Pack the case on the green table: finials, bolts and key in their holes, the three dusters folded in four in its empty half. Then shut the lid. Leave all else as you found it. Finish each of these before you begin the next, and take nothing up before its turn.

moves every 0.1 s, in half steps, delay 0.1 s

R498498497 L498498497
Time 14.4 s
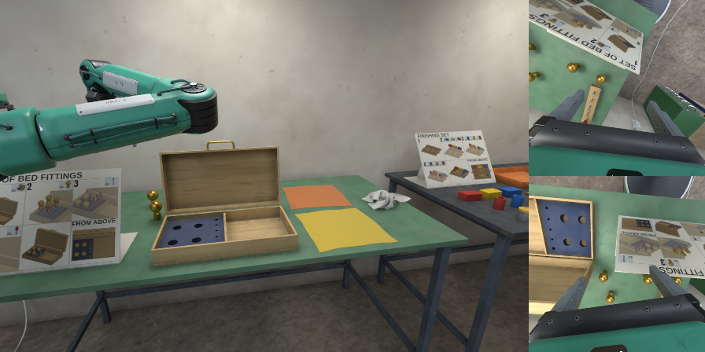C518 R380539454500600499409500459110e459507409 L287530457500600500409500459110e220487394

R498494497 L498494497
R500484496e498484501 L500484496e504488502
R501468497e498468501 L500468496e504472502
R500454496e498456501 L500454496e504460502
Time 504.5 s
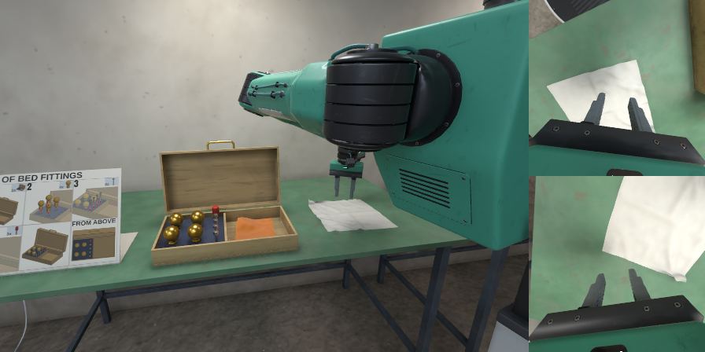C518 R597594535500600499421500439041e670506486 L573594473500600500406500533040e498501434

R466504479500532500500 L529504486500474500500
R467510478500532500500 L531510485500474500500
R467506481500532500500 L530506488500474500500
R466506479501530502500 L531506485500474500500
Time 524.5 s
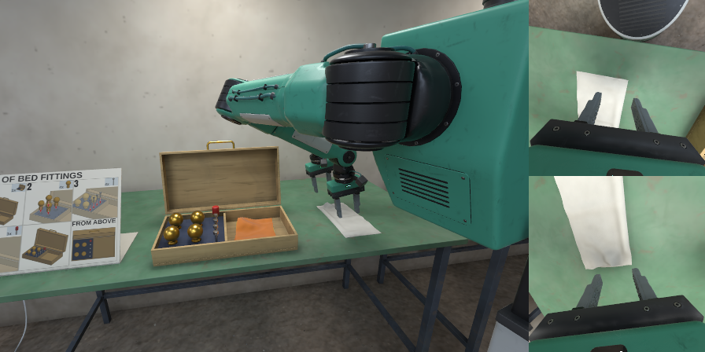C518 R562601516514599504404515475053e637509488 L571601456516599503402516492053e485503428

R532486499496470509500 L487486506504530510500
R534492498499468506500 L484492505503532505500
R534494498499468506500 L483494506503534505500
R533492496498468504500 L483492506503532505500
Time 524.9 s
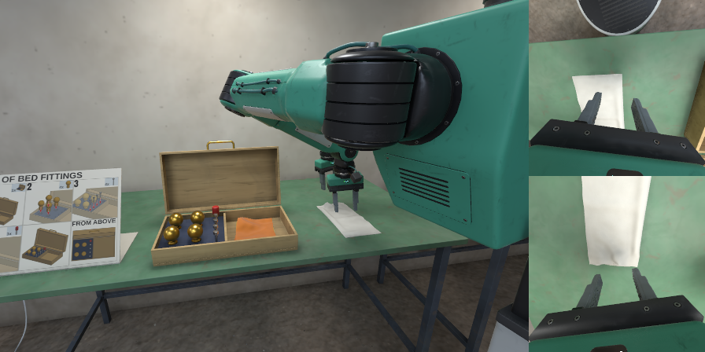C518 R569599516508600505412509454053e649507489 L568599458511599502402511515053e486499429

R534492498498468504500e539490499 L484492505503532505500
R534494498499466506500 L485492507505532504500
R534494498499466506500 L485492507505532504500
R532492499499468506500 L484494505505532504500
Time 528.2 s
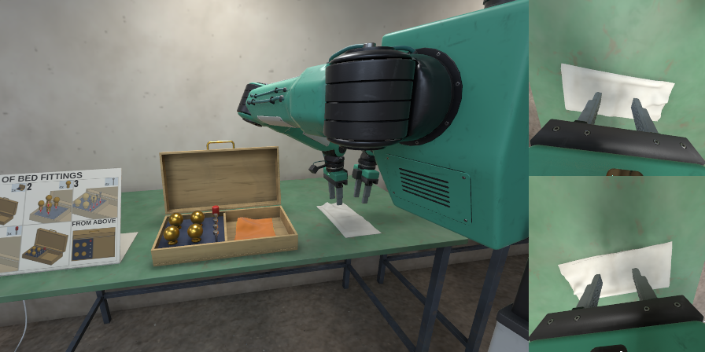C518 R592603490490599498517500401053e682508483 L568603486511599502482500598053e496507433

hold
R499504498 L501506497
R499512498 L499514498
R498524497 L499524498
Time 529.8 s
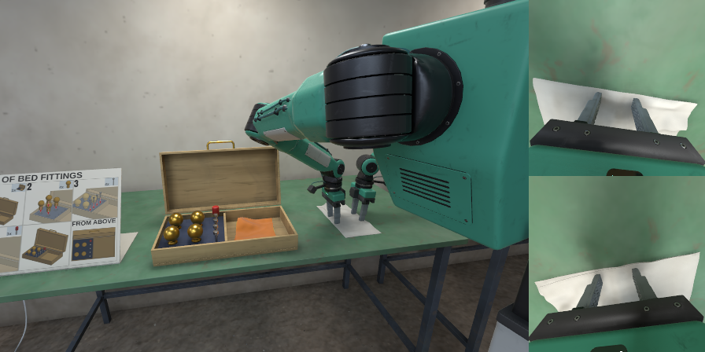C518 R591622490490599498517500402053e676518484 L568623486510599502483500599053e501520434

R501504497500500500490 L499502498500500500490
R501504497500500500490 L499502498500500500490
R501504497500500500490 L498502497500500500490
R501504497500500500490 L498502497502500499490
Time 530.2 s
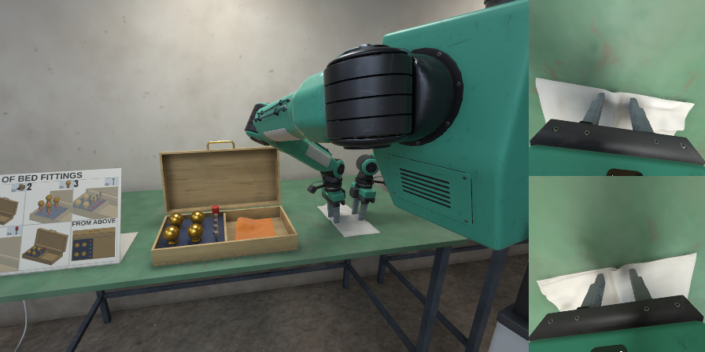C518 R591622490490599498517499402042e676518484 L568623486510599501483500599033e501521434

R501504497502500499490 L499502498502500499490
R502504499502500499490 L499502498500500500490
R502504499500500500490 L499502498500500500490
R500504500500500500490 L498502497500500500490
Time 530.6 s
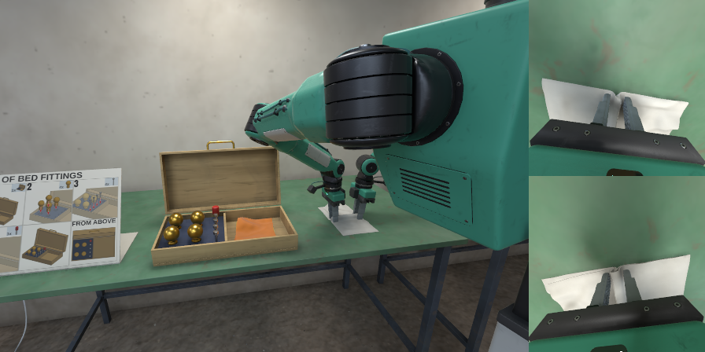C518 R591622490490599498518500402022e676518484 L568623486510599502483500599023e501521434

R502504499500500500490 L498502497500500500490
R501504497500500500493 L499502498500500500491
R501504497500500500493 L499502498500500500493
R500504500500500500495 L499502498500500500495
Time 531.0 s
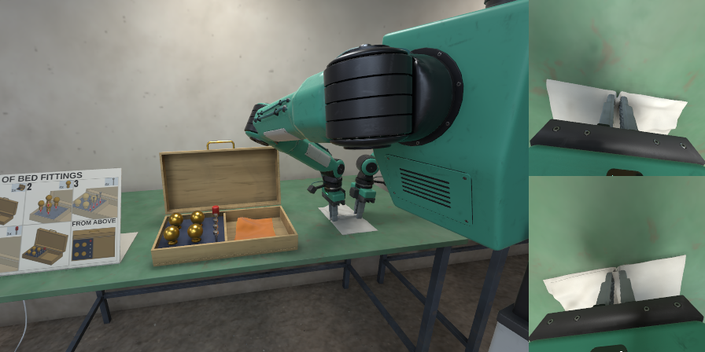C518 R591622490490599498518499402010e676518484 L568623486510599502483500599005e501521434

R500504500500500500495
R500504500500500500495
hold
L498502497500500500490
hold
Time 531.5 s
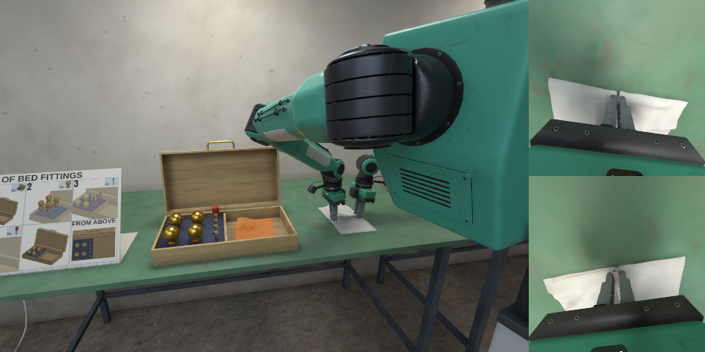C518 R591622490490599497518499402010e676518484 L568623486510599502483500599003e501521434

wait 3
R501502497
R502498499
R502496499494500499500
R502494499486500497500
R499494498481500496500
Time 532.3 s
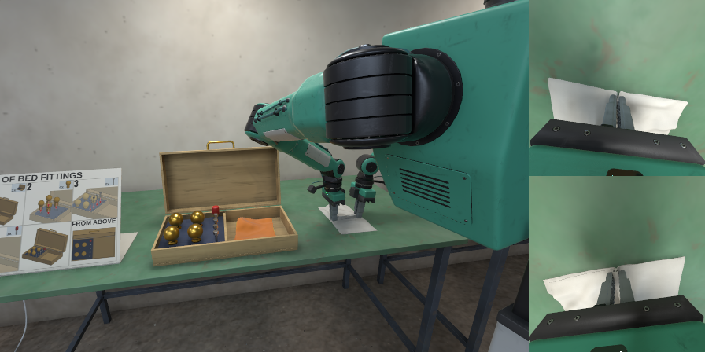C518 R591622490490599495518496402009e676518484 L568623486510599502483500599003e501521434

R499494498479498497500e482502505
R501496497481498496500
R502496499483498496500
R501498497486498497500
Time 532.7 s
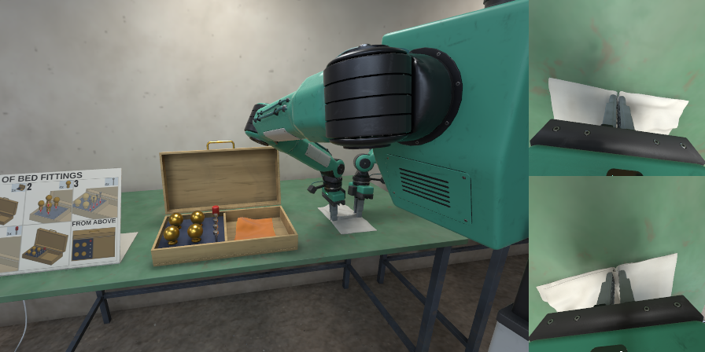C518 R591621490493598480519482403009e673519484 L568623486510599502483500599003e501520434

R499498498490498499500
R501498497494500499500
hold
hold
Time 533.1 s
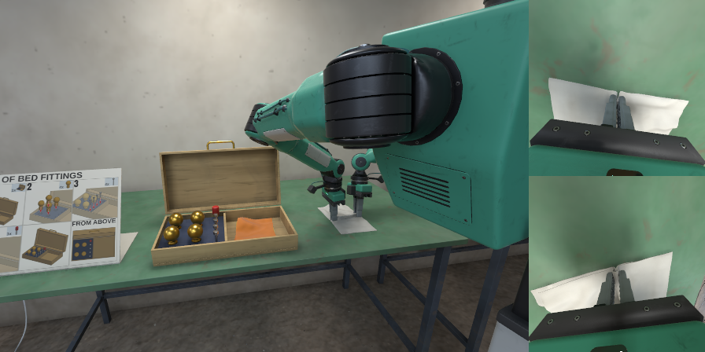C518 R591621490494596474519476405009e673520484 L568623486510599502483500599003e501520434

R499498498500500500514
hold
hold
hold
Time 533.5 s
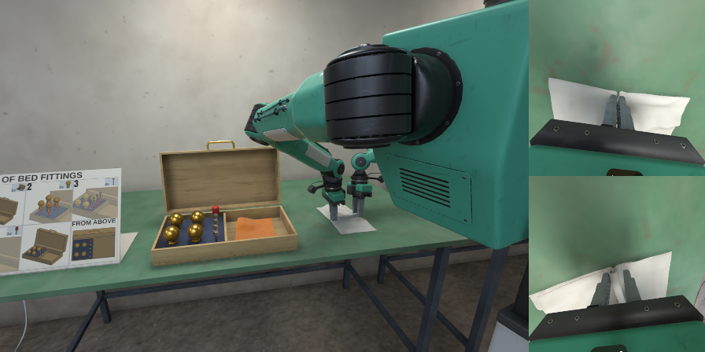C518 R591620490494596474519476405023e673520484 L568623486510599502483500599003e501520434

hold
hold
R501500497504500500500
R501500497510500501500
R501500497514502500500
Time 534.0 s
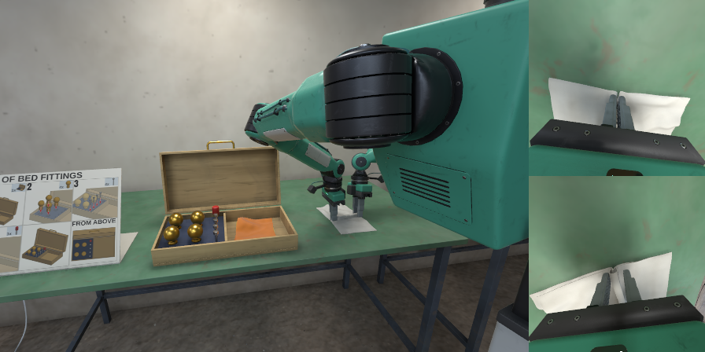C518 R591621490493597477519479404023e673519484 L568623486510599502483500599003e501520434

R498500497517502504500
R497498495519502504500
R498498494521502503500
R498500494521502503500e501488502
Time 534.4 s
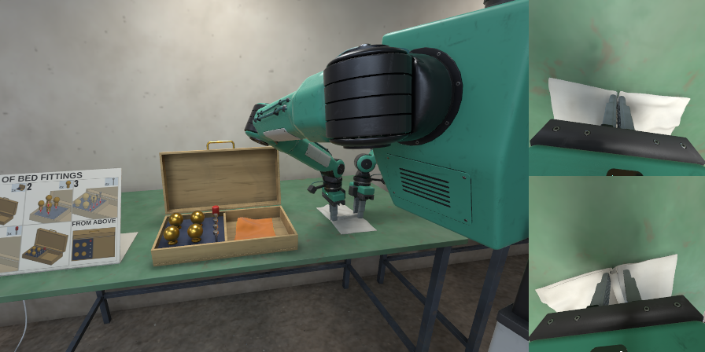C518 R591621489491599490518492402023e675517484 L568623486510599502483500599003e501520434

R500504496518502503500
R500506496
R500508496
hold
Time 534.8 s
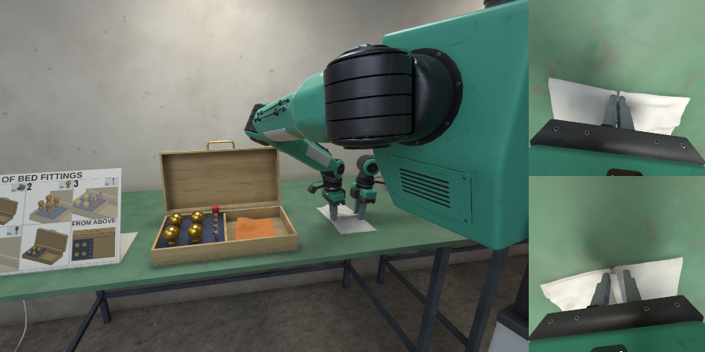C518 R591622489490599498517500401023e676516484 L568623486510599502483500599003e501521434

hold
R498506497500500500490
R498504497500500500490
R500504496500500500491
R501506497500500500493
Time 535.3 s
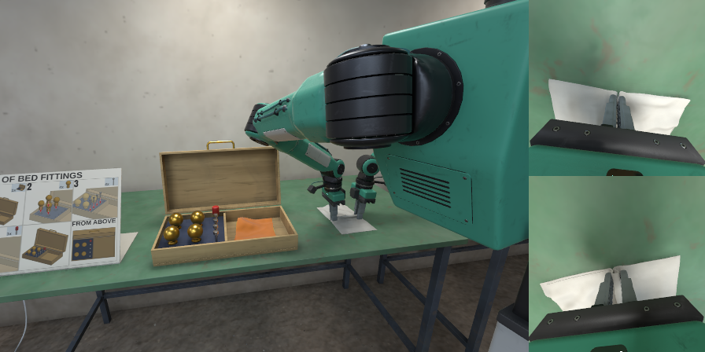C518 R591622489490599498517500401011e675516484 L568623486510599502483500599003e501521434

R501506497500500500494
R501504497500500500495
R501504497500500500495
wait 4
R500506496500500500527
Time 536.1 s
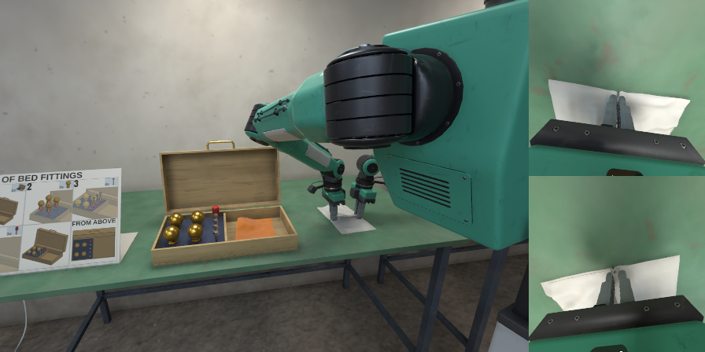C518 R591622489490599499517501401010e675517484 L568623486510599502483500599003e501521434

hold
hold
hold
hold
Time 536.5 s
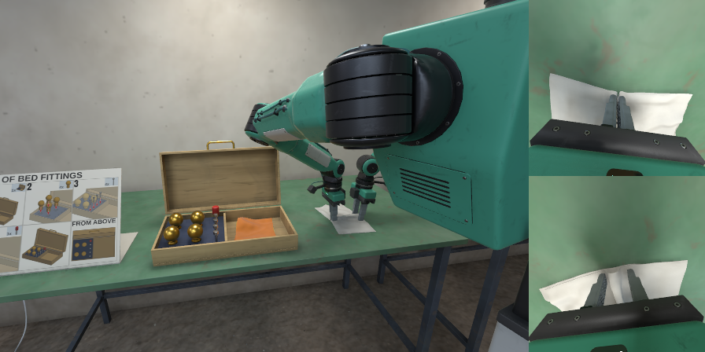C518 R591622489490599499517501401036e675517484 L568623486510599502483500599003e501521434

hold
R502506496499500498513
hold
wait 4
R502506496500500500490
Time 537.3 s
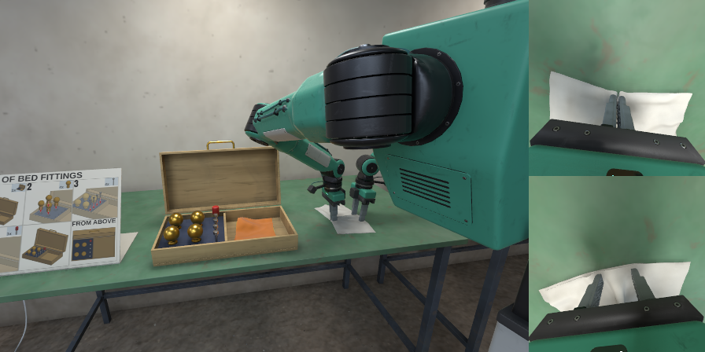C518 R591622489490599498517500401049e675517484 L568623486510599502483500599003e501521434

R502506496500500500490
R501504497500500500490
R501504497500498500490
R501506497500498500490
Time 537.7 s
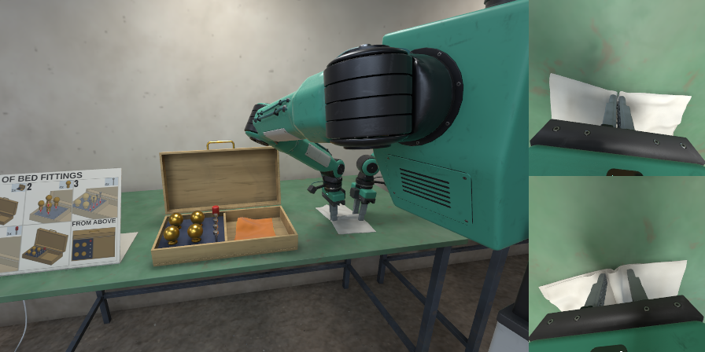C518 R591622489490599498517500401029e675517484 L568623486510599502483500599003e501521434

R501504497500500500490
R501504497500500500490
R499506498500500500490
R499504498500500500492
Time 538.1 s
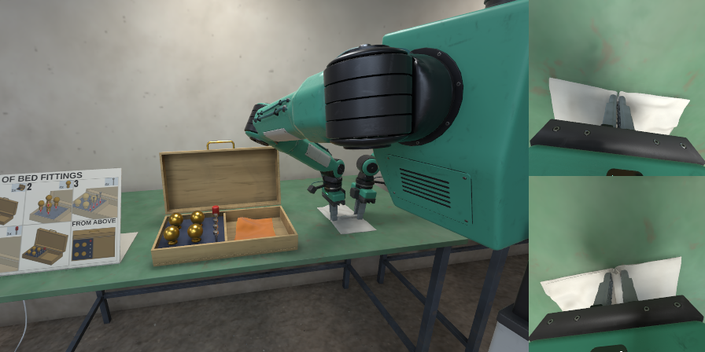C518 R591622489490599498517500402012e675517484 L568623486510599502483500599003e501521434

R501504497502500499494
R501504497500500500494
R501504497500500500495
R501504497500500500495
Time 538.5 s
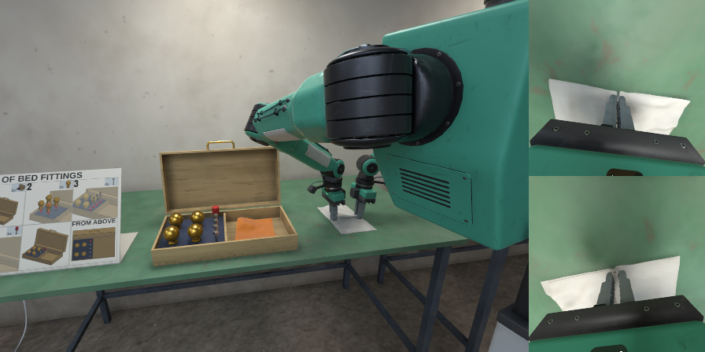C518 R591622489490599498517500401010e675517484 L568623486510599502483500599003e501521434

R501504497500500500495
hold
hold
R501504497500500500540
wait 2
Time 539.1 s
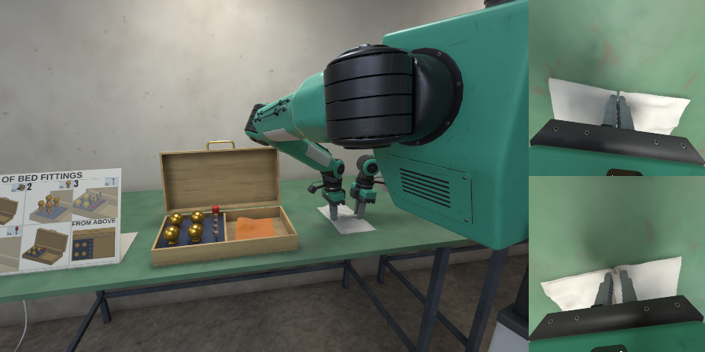C518 R591622489490599498517500401036e676517484 L568623486510599502483500599003e501521434

hold
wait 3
R500502496
R500498496
R500494496
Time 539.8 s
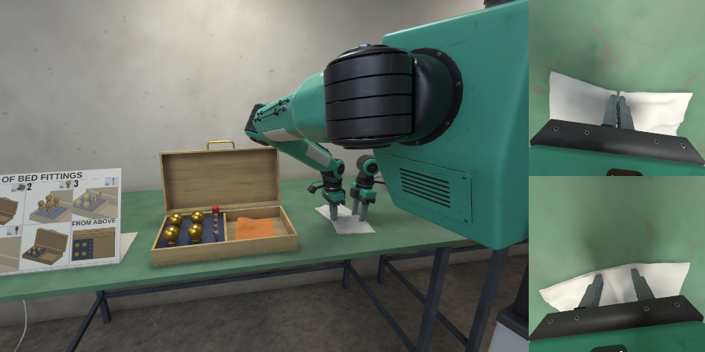C518 R591622489490599498517500401049e676517484 L568623486510599502483500599003e501521434

R501494494
R500498493
R500502496
R498506497
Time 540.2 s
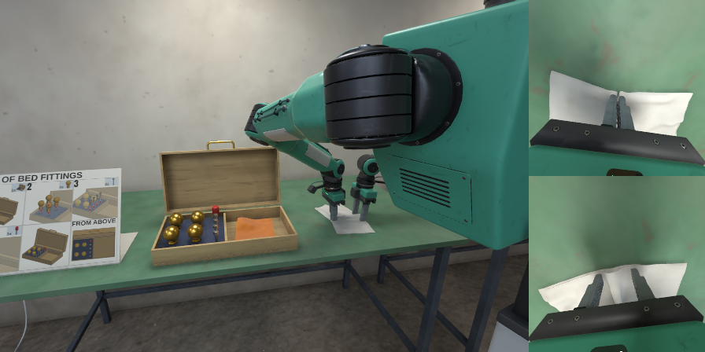C518 R591622488490599498517500401049e676517484 L568623486510599502483500599003e501521434

R499506498
R501506497
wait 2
R501506497500500500490
R501506497500500500490
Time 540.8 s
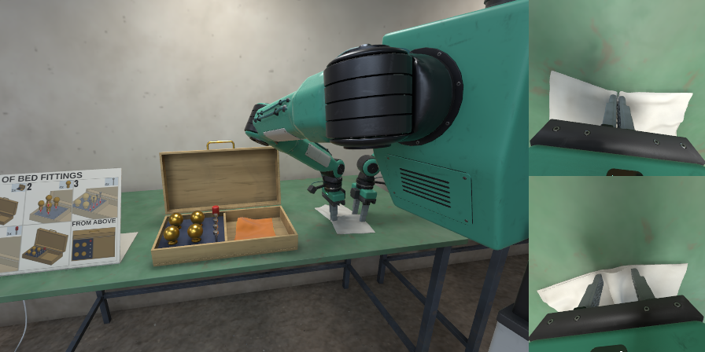C518 R591622488490599498517500401049e676517484 L568623486510599502483500599003e501521434

R501506497502500499490
R499506498502500499490
R499506498500500500490
R499506498500500500490
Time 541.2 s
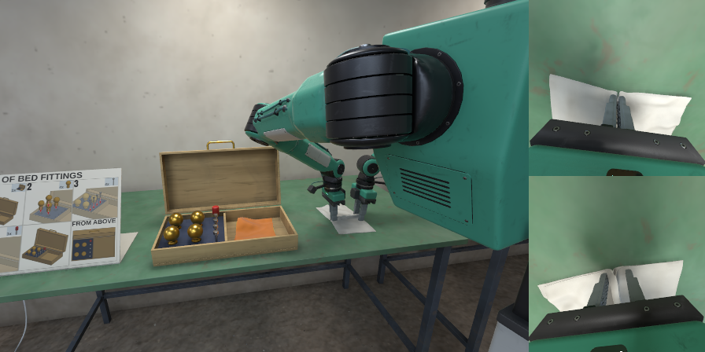C518 R591622488490599498517500401028e676517484 L568623486510599502483500599003e501521434

hold
R501506497
hold
hold
R501506497500500500490
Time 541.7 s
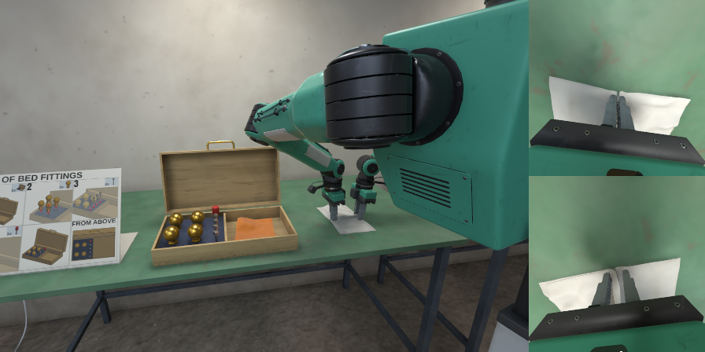C518 R591622488490599498517500401020e675517484 L568623486510599502483500599003e501521434

R501506497500500500490
R501506497500500500495
R501506497500500500495
hold
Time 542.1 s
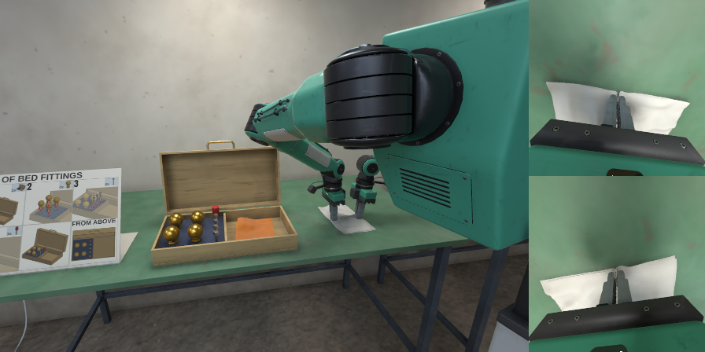C518 R591622488490599498517500401004e675517484 L568623486510599502483500599003e501521434

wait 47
R502506496500500500540
R502506496500500500540
R501506497500500500536
hold
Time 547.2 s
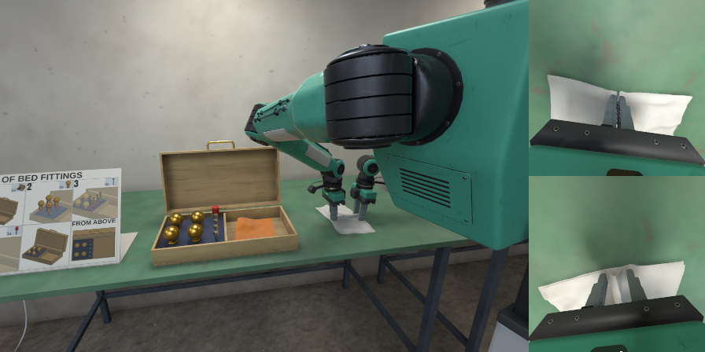C518 R591622488490599498517500401048e676517484 L568623486510599502483500599003e501521434

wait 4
R501504494500500500504
R500500496
R501496497
R499492498
R499492503
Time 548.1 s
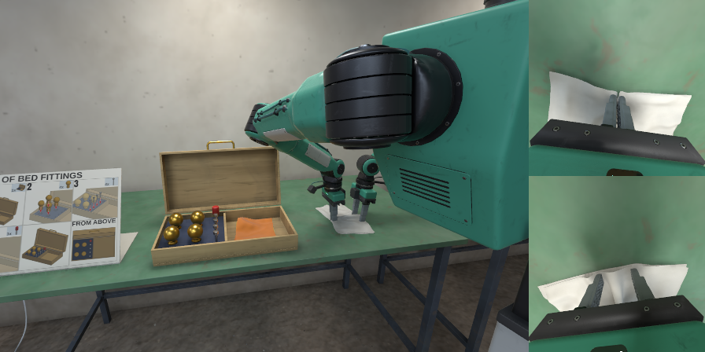C518 R591622488490599498517500402049e676517484 L568623486510599502483500599003e501521434

R498494508
R498498511
R496500512
R497504507
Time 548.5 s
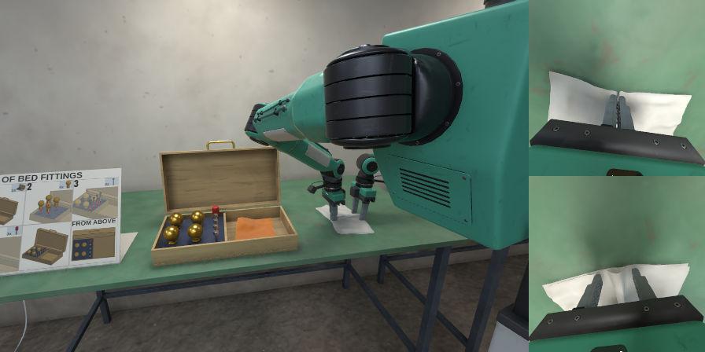C518 R591621490490599498517500402052e676517484 L568623486510599502483500599003e501521434

R498506501
R501508497
R501506497
hold
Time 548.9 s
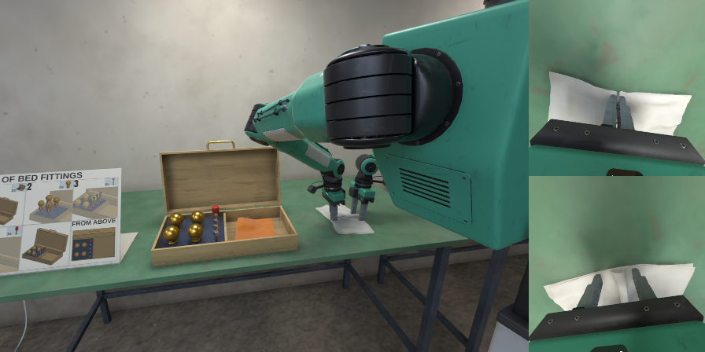C518 R591622491490599498517500402052e675517484 L568623486510599502483500599003e501521434

hold
R499506498500500500490
R499506498502500499490
R501506497502500499490
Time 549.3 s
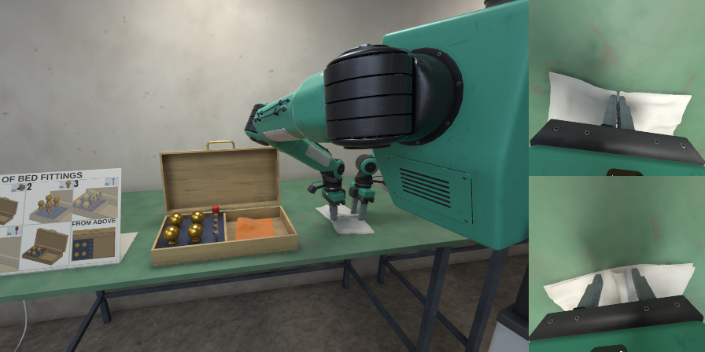C518 R591622491490599498517500401043e675517484 L568623486510599502483500599003e501521434

R501506497501500502490
R501506497501500502490
R501506497500500500490
R501506497502500499490e492498503
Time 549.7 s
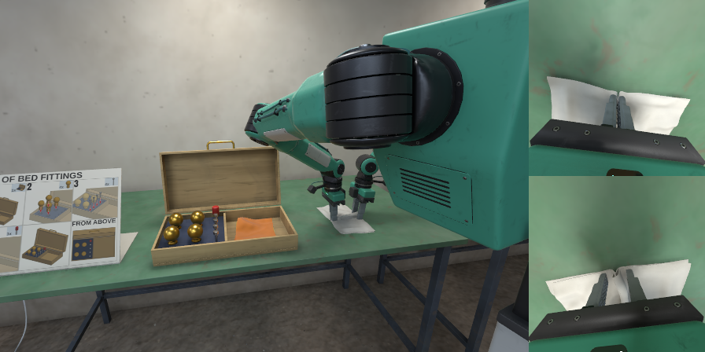C518 R591622491490599498517500402023e675517484 L568623486510599502483500599003e501521434

R499506498502500499497
hold
hold
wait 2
R501506497500500500490
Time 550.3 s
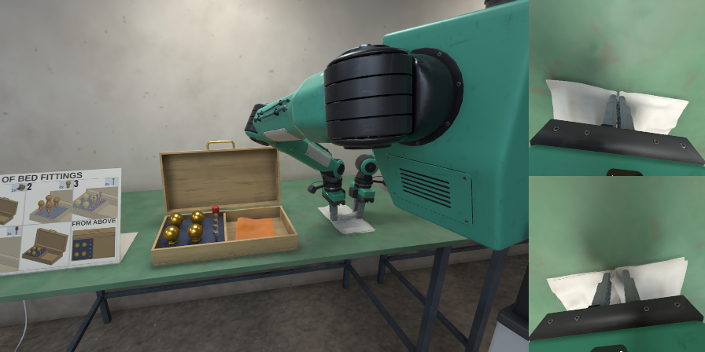C518 R591622491490600498517500401021e675517484 L568623486510599502483500599003e501521434

R501506497500500500490
R502506499501500502494
R502506499501500502494
R501506497500500500500
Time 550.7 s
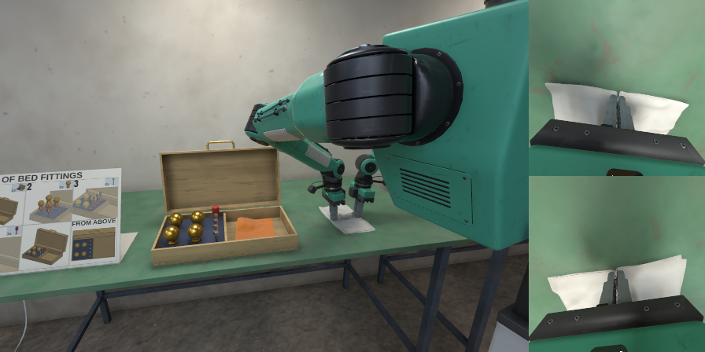C518 R591622491489599498517500401004e675517484 L568623486510599502483500599003e501521434

hold
hold
R501506497500500500490
hold
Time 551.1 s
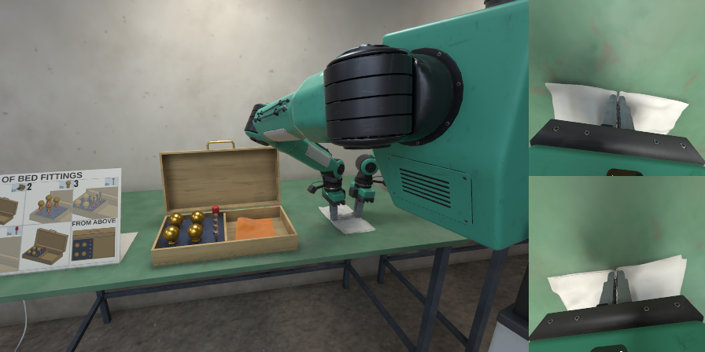C518 R590622491489599498517500401004e675517484 L568623486510599502483500599003e501521434

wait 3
R501500497 L498496497
R501492497 L498488497
R501480497 L497476499
R501470497 L499468498
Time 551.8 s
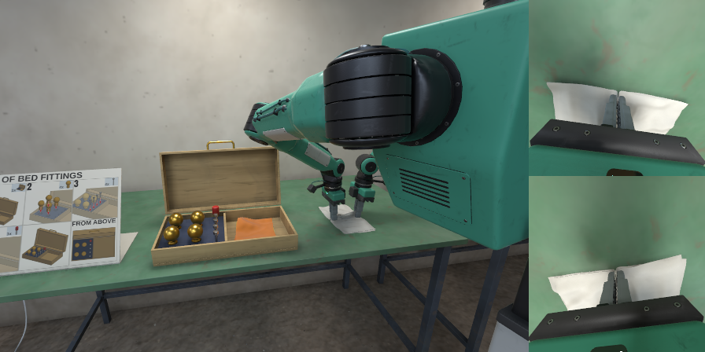C518 R591620491490599498517500401004e676516484 L567621486510599501483500599003e500519434

R500462496 L500462496e498474504
R498460497 L500458496
R499458498 L499456498
R499460498 L499458498
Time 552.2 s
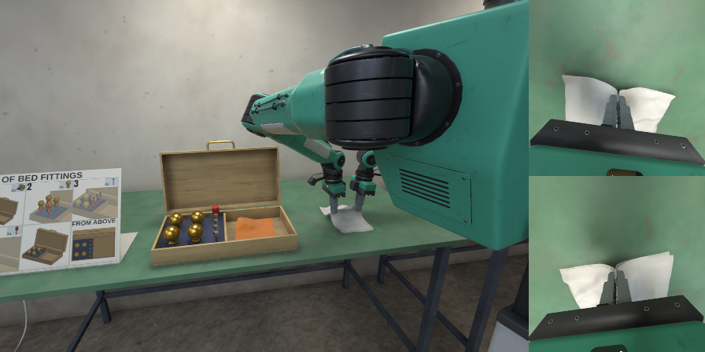C518 R591613491489599498517500401004e678512484 L567613486510599502483500599003e498513434

R499464498 L501462497
R498466497e503480501 L500466496
R500472496e498484501 L498474497
R499480498e498490501 L499480498
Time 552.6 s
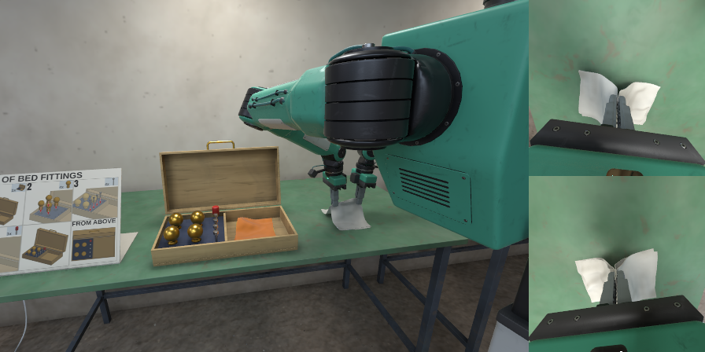C518 R591606491490599498517500402004e680508484 L567606486510599502483500599003e497509434

R499490498 L499488498
hold
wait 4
R500496496 L500500496
hold
